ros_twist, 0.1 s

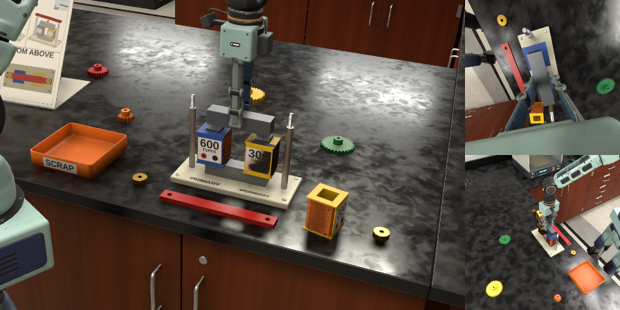R 557 13 156, 0 0 -100, 88 47 0, 29. Base. Camera -178 -747 649, 60 64 -48, 74 -67 5

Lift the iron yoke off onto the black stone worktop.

twist: {linear: {x: 0.093, y: 0.043, z: 0.040}, angular: {x: 0.00, y: 0.00, z: 0.00}}
gripper: {position: 0.000}
cmd_vel: {linear: {x: 0.000, y: 0.000}, angular: {z: 0.00}}
